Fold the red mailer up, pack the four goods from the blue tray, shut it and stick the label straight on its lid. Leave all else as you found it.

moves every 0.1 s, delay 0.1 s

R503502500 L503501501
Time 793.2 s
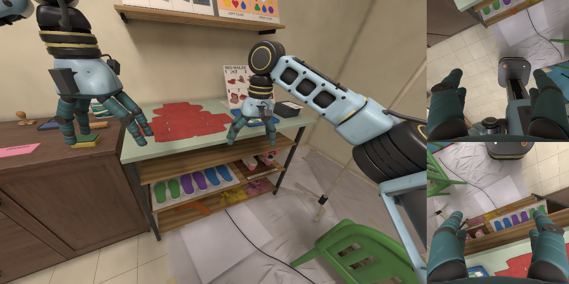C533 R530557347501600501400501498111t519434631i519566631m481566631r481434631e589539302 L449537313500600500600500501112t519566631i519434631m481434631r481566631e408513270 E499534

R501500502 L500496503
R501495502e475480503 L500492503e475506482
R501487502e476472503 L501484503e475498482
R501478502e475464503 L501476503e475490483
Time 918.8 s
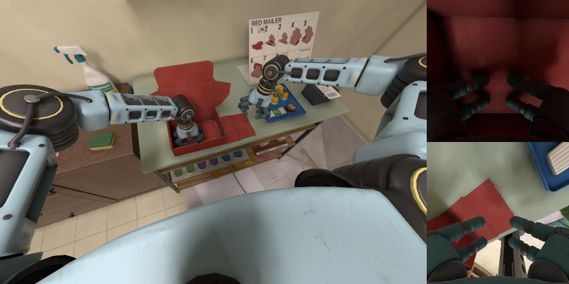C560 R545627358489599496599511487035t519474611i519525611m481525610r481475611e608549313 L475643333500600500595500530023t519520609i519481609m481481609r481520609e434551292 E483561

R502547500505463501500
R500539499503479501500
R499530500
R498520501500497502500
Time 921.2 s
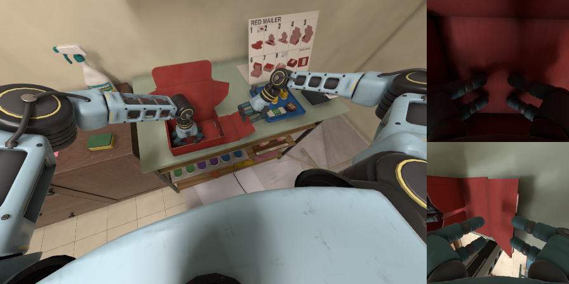C560 R538630356456589488585545526035t519474611i519525609m481525609r481474611e611554310 L474643333500600500595500530027t519520610i519478610m481478610r481521610e433550292 E483561

R494506500 Li500500503
Ri500501501m500501501 Lm500498504r500503503
Ri500501502m500502502 Lt500503501m500498503
R492503500498500503500i500502502m500502503 Li500501502
R488497498497500507500i500502503m500503504 Lt500502501m500498503r500503502
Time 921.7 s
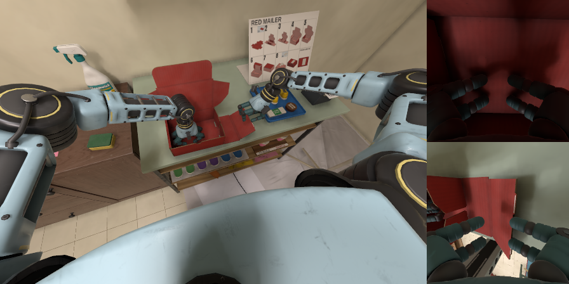C560 R538630356456589487585546526034t519474611i519524608m481524608r481474611e611555310 L475643333500600500595500530027t519521610i519478610m481479610r481521610e433550292 E483561

R483492497496500511500i500503503m500503504 Lr500502502
R479490495496500513500i500503503m500503504 Lt500501501i500502502m500499503
R479493495496500511500i500503503m500503504
R483498497m500504504 Lt500500501
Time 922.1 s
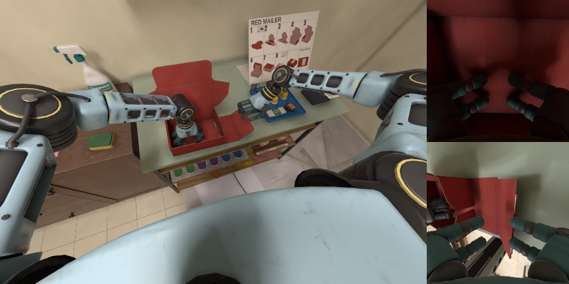C560 R535625355448584485581554525034t519474611i519525609m481525609r481474611e612555309 L474643334500600500595500530027t519522610i519478610m481479610r481521610e433551292 E483561

R493506500498500503500i500504504m500504505 Li500503501m500499502r500501502
R507515504499499498500m500505505e491494510 Lt500499500m500500502
R520525508501499494500i500505505m500506506
R527533510502500491500i500506505
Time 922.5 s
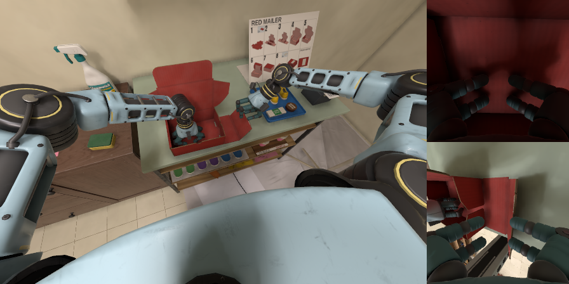C560 R534624355447583484580555524034t519474611i519524609m481524609r481474611e612554309 L475643334500600500595500530025t519521610i519480610m481479610r481521610e433551293 E483561

R526538510502500490500t500499501i500506506m500507506r500499501 Lt500499500r500500501
R519539508503500489500i500504504 Lm500501502
R511534506503500490500t500498502i500502502m500502502r500498502 Lt500499500
R501525502502500492500i500498498m500498498 Li500500501
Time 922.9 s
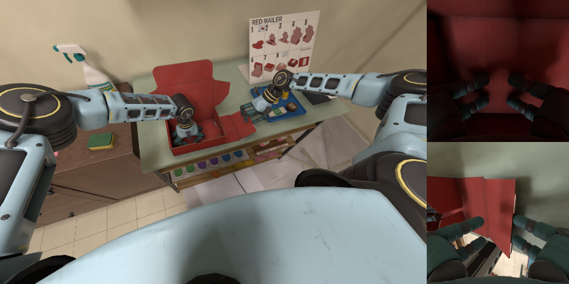C560 R542634357457589487585545526041t519473611i519531615m481531615r481473611e611555310 L475642333500600500595500530023t519521609i519481609m481479609r481521609e434550292 E483561

R492515499501500497500t500497503i500500499m500499500r500497503 Lt500499500
R486506497499500501500i500500499m500499499 Li500499501m500501502r500499501
R485494497498500505500t500495504i500504503m500504503r500495504 Lr500499502
R487477498496500510500 Lr500498502
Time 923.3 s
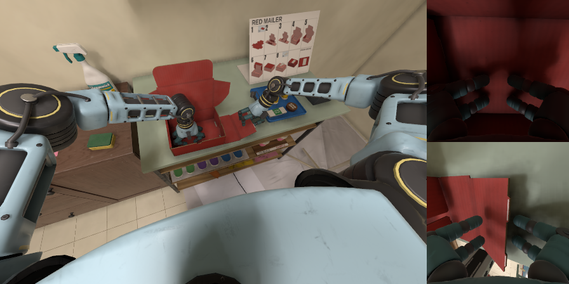C560 R540638356460591488587542526044t519470614i519530614m481530614r481470614e610556312 L475643333500600500595500530023t519520609i519481609m481479609r481521609e434550292 E483561

R488463498495500514500t500496503i500505503m500505503r500495503
R487457496495500515500i500503502 Li500499502
R484457494495500515500t500495503i500505503m500505503r500495503 Lt500500501
R481459491495499514500i500504503r500496503 Lm500502502
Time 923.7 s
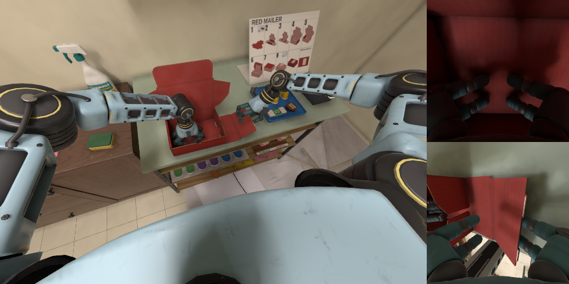C560 R535627354449584485581554524053t519465618i519535617m481535618r481466617e613554308 L475643333500600500595500530023t519520609i519480609m481479609r481520609e434550292 E483561

R479460488495499514500t500494509i500505510m500507510r500493510e501487500 Li500499502
R474459485495499515500t500497508i500507511m500505510
R468458481494500518500t500498507i500506511m500505510r500495508 Li500499502
R462460478493500521500t500498504i500504508m500503507 Lt500501501
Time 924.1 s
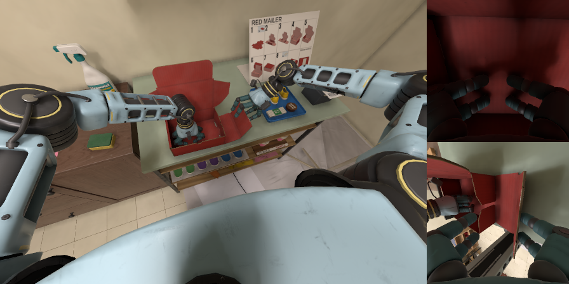C560 R528614350437575481572566522068t519459626i519543627m481543627r481458626e616553306 L475643333500600500595500530023t519519609i519480609m481481609r481519609e434551292 E483561

R456464477492500523500t500501498i500499502m500498502r500502499
R448473477492499525500t500504498i500490498m500491498r500507498 Lm500500502
R442487478492499524500t500506498i500486496m500487496r500511498 Li500499502
R440507480493500521500t500505500i500487497m500488497r500510499 Lt500502501m500499502
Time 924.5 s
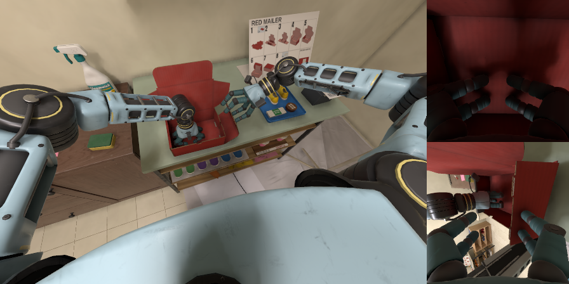C560 R513602342421557477554582517065t519461626i519542630m481541629r481461627e615554306 L475643333500600500595500530023t519519609i519480609m481481609r481519609e434551292 E483561

R447519484494500516500t500504500i500490498m500491498r500508499
R464520490t500504499i500493498m500493498r500506498 Lr500501502
Rt500504498i500494498m500495498r500505498
Rt500504498i500495498m500495498r500505498
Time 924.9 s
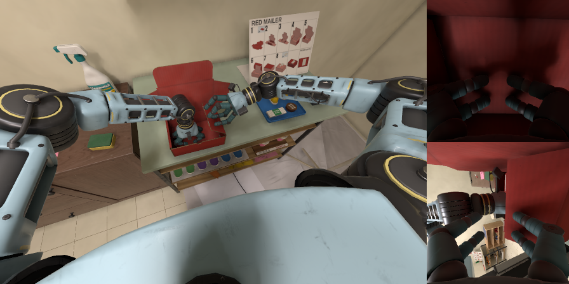C560 R498604337413542473540591512047t519466626i519530627m481530627r481470625e610560310 L475643333500600500595500530023t519519609i519480609m481481609r481520609e434551292 E483561

Rt500503498i500496498m500495498r500505498 Lt500502502m500498503
Rt500503499i500496498m500495498r500505498
Rt500503498i500496497m500495497r500505497 Li500498503
Rt500503498i500496498m500496497r500504497 Lt500503502m500497503
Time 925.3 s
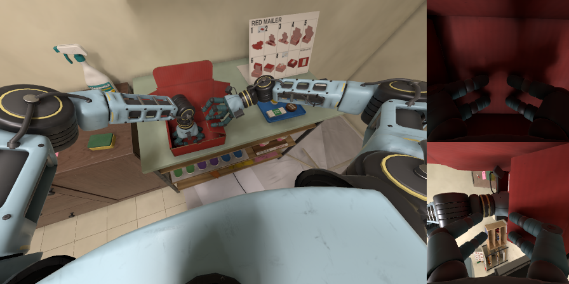C560 R497605337413541474539591512037t519470624i519524624m481524624r481475623e610561311 L475643333500600500595500530023t519519609i519480609m481481609r481520609e434551292 E483561

Rt500503498i500497498m500496497r500504497
R501505502t500503497i500497497m500496497r500504497
Ri500497497m500497497r500504497
Rt500502497i500497497m500497497r500504497 Lr500502503
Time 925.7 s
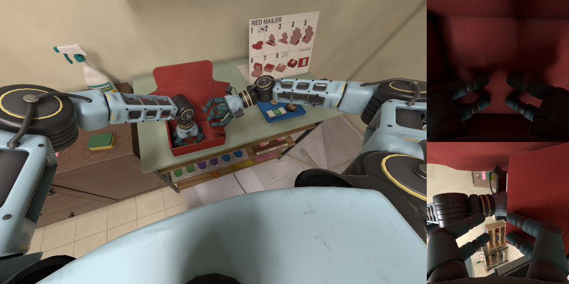C560 R497605337413541474539591512029t519474621i519519621m481520621r481480619e610561311 L475643333500600500595500530023t519519609i519480609m481481609r481520609e434551292 E483561

Rt500502497i500497497m500497496r500503496 Lm500496503
Rt500498492i500510491m500509492r500491493
Rt500495494i500514492m500511494r500489495
Ri500516492r500489497 Lt500504502m500496504
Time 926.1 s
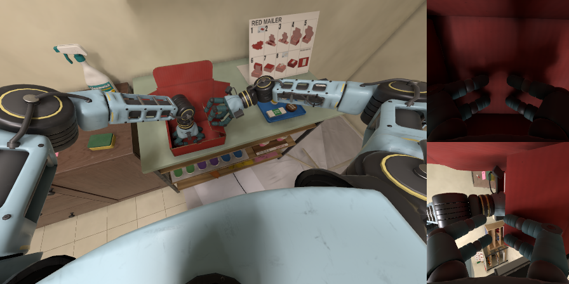C560 R497605337413541474539591512028t519475615i519520615m481520615r481479614e610561311 L475643333500600500595500530023t519519609i519480609m481481609r481520609e434551292 E483561

R501504502t500499498i500507495m500505498r500496498 Lm500495504
R508511505499500502500t500502497i500499497m500500497r500501497
R517520508499501504500t500501500i500500501m500501500r500501500e492502507
R528530512499501503500t500501499m500500499r500501499 Li500497504
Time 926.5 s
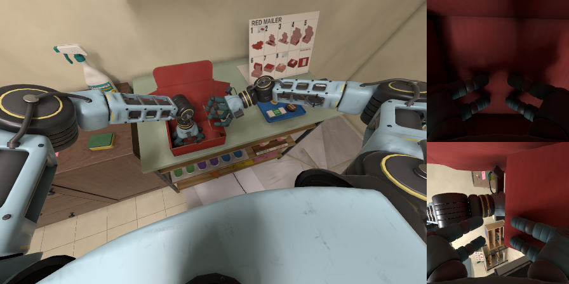C560 R497606337412540473538592512035t519473611i519525609m481525610r481473611e610562310 L475643333500600500595500530024t519520609i519480609m481481609r481520609e434551292 E483561

R535536513t500498501i500503503m500503502r500498501
R530536511501500495500t500495504i500506505m500508506r500495504 Lm500494504
R520532508502500490500t500498502i500504503m500506505r500498502 Lr500503503
R510526505504500486500t500488512i500515514m500519516r500490512
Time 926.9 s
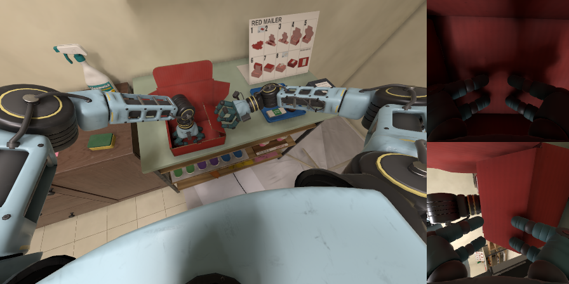C560 R507615340412540474538592511039t519471613i519526611m481524611r481471613e611563309 L475643333500600500595500530025t519521609i519480609m481481609r481519609e434551292 E483561

R503523503504500485500t500491511i500517516m500523517 Lt500502502
R498518502504500486500i500511510m500515511r500491510 Lm500494504
R495515500503499486500t500496503i500503501m500502500r500495502 Lr500504503
R493515500504499484500t500497500r500497500
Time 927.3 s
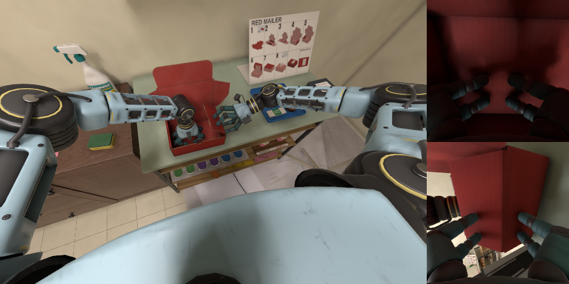C560 R508621341419554477551584515064t519461624i519541626m481544627r481462624e610561310 L475643333500600500595500530025t519521609i519480609m481481609r481519609e434551292 E483561

R493514500505500481500t500501500i500497500m500494500r500501499
R494514500506500478500t500505499i500492500m500491501r500508499
R495514500507500477500t500506499 Lm500493504
R495515501507500476500e460467532 Lt500502503r500505504
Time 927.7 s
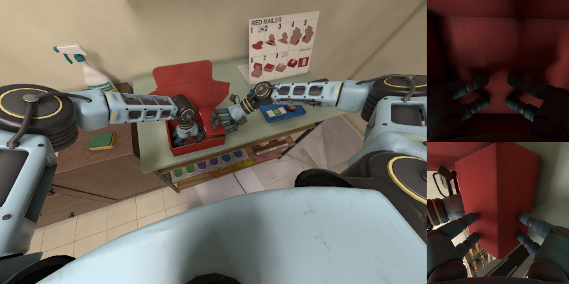C560 R506625340431570480567572519059t519462624i519537624m481538625r481463623e607557314 L475643333500600500595500530025t519521609i519480609m481480609r481519609e434551292 E483561

R495517501507500476500r500504499
R496518501506500477500 Lt500502503
R497518501506500478500
R499517502506500479500 Lt500502502i500498503m500494504
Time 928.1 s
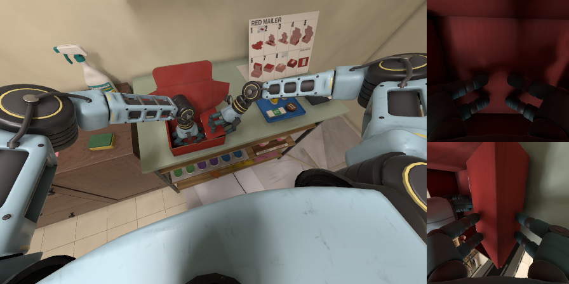C560 R505629340451586485582551524053t519465623i519534624m481535625r481467622e599550320 L475643333500600501595500530024t519520609i519480609m481480609r481519609e434551292 E483561

R501516503506500480500
R503513504506500481500e453482520 Lr500506503
R505511504505500483500t500501499i500499499m500498499e455483517
R504512503505500483500e453488516 Li500498503
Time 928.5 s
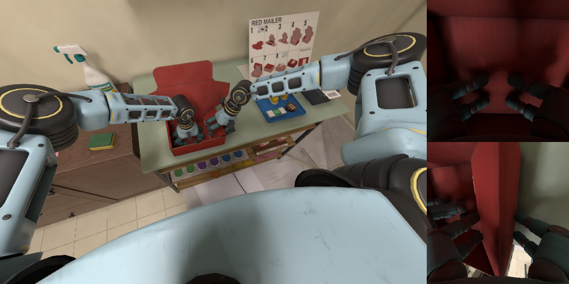C560 R506634340470595491591531527051t519465623i519533624m481533626r481467622e591546324 L476643333500600501595500530024t519520609i519480609m481480609r481520609e434551292 E483561

R502514503506500481500e446494517
R500516502506500480500t500500499r500502499 Lt500501502
R499515502506500480500
R501511502505500485500i500499499m500500499
